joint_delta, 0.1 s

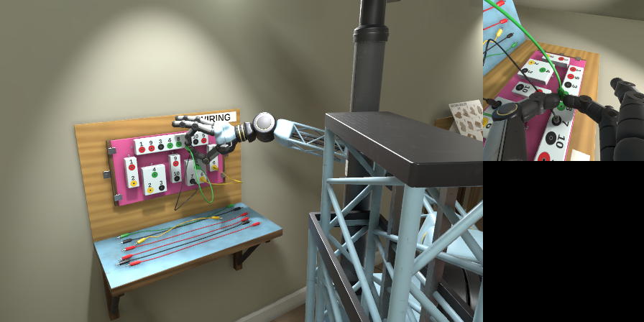R joints -69 85 103 88 -49 31 -44, -488 695 1065, -97 4 -23, -23 -12 97, 4, tips 0 -18 160, 30 94 176, 0 9 160, -30 94 177. Torso joints 332. Base. Camera -314 -413 1342, 1 96 -29, 100 -2 -1

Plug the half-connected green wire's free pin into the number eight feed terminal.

R520500500522503497502496t500509495i500500500m500487493r500500500 B500500500
